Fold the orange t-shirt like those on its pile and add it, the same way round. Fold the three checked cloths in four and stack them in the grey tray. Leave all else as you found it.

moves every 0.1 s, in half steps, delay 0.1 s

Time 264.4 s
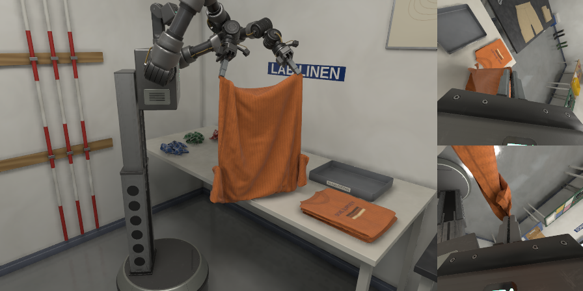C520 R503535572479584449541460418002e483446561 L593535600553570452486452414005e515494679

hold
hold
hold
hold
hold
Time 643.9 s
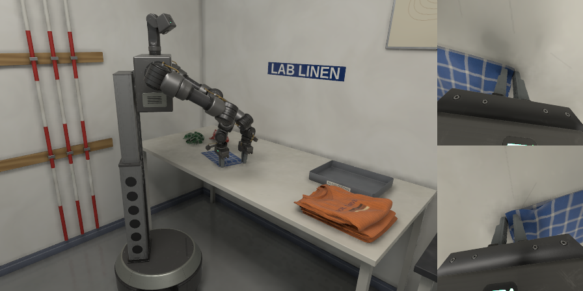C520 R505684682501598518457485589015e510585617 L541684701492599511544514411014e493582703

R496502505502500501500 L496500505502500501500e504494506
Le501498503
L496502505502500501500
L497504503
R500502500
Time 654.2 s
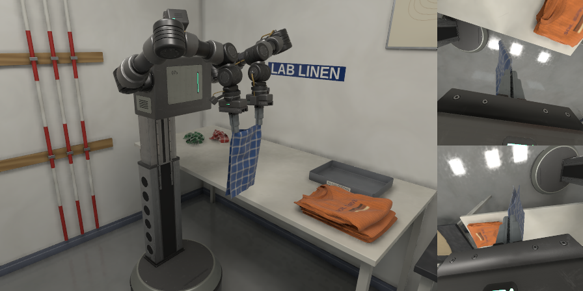C520 R519585531512599499428509569003e460498501 L546585560503599488572490431002e571499621

B571500500
B573500499
L501500498 B574500499
B574500500
B576500500
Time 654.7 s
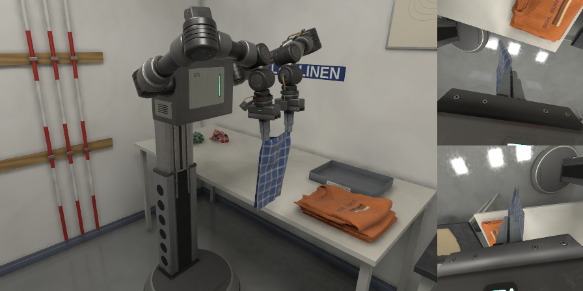C520 R549585503512599499428509569003e492498470 L576585531503599488572490431002e603499591

B575500500
B574500499
B573500500
B571500500
B569500500
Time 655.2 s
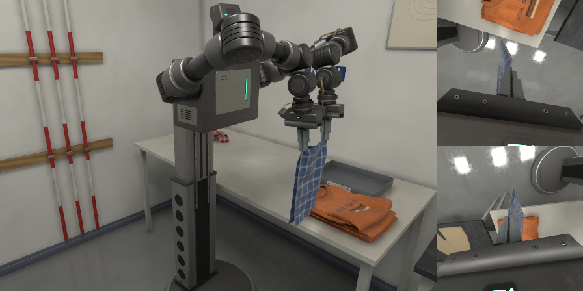C520 R576585477512599499428509569003e519498444 L603585505502599488572490431002e630499565

B566500500
B564500500
B561500500
B557500499
B553500499
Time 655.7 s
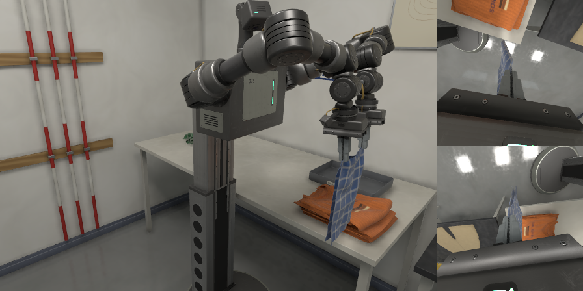C520 R597585457512599499428509569003e538498426 L625585485502599488572490431002e649499547

B549500500
B544500500
B538500500
B533500500
B527500500
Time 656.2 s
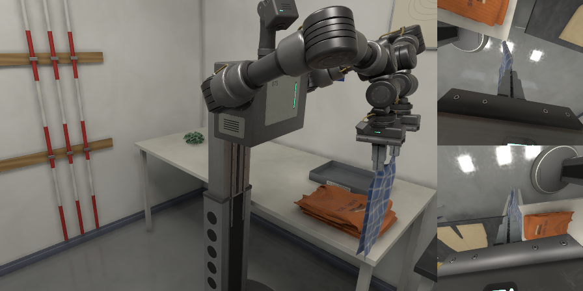C520 R614585441512599499428509569003e556498410 L641585469502599488572490431002e667499530

B521500500
B516500500
B510500500
hold
B501500504
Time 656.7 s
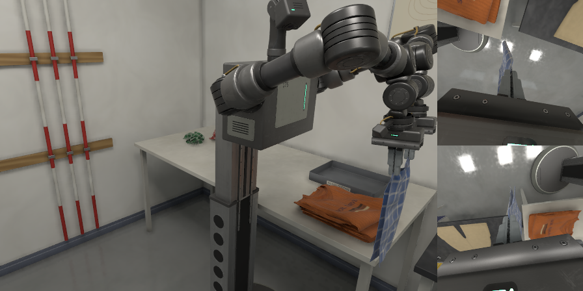C520 R620585435511599499428509569003e563498403 L648585463502599488572490431002e674499523

B501500511
B502500520
R504500501 B503500528
L506502502 B505500535
B506500542
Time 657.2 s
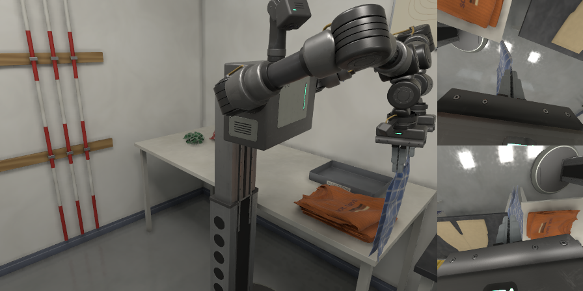C520 R626585439512599500424509565003e570498403 L651585469503599488576490435002e675499529

R501500503 B506500548
B507500556
R499498504 B508500562
B509501567
L501500503 B509501572
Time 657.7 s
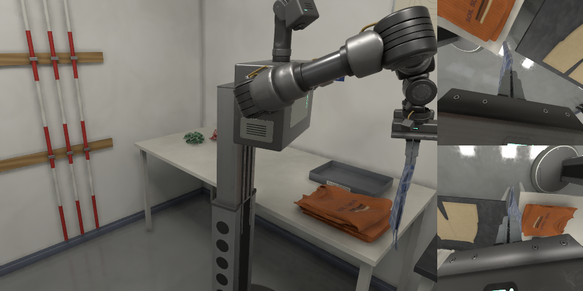C520 R646585457512599502412509547003e601498411 L665585492506599489588490453002e675499557

L501500503500498500500 B510501576
R501500503 B510501580
B511501582
B511501586
L499498502 B511501588
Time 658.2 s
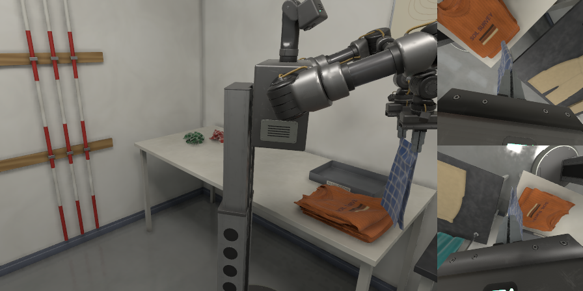C520 R665585484510599505403509523003e629499425 L674585522508599491597490477002e669499584

B511501590
B512501590
B512501589
L497500501 B512501589
B511501587
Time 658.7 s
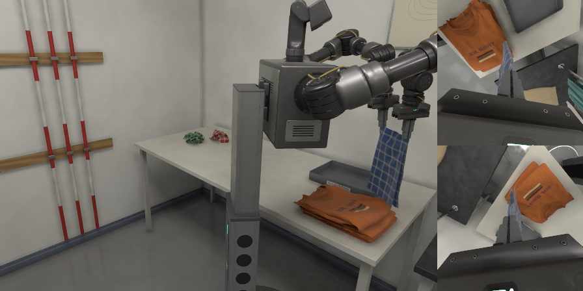C520 R679585526508599508401509489003e667498461 L674585565511599494599490512002e645499624

B511501585
B510501582
B510501579
B510501574
B509501568
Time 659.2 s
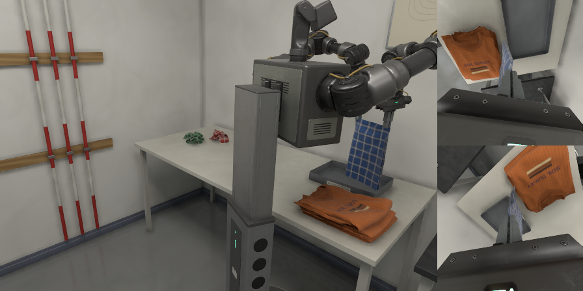C520 R678585559506599510407509464003e683498490 L664585596512599497592490537002e623499643

L501500496 B508501563
B507501558
B507501551
R499500496 B506501545
B505501538
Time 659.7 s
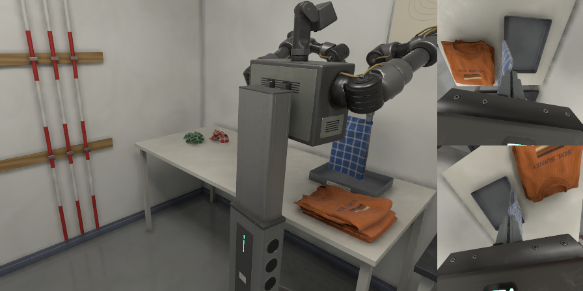C520 R672585585504599511417509445003e691498520 L650585617512599500583490555002e600499656

B504501530
B503501523
L501498496 B501501514
R501498496 B500501507
R501498496500500500500 L501498496
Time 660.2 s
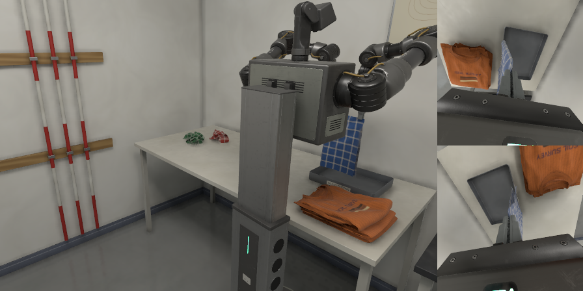C520 R668585595503599511422509438003e693499533 L644585625512599501578490562002e589499660

hold
hold
hold
hold
hold
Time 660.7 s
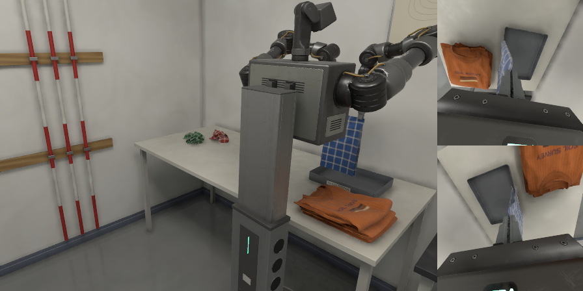C520 R669585594502599511422509438003e693499534 L644585625512599501577490562002e588499660

hold
B500500500
hold
hold
R503504499 L503506499
R507512498500498500500 L505512498500498500500
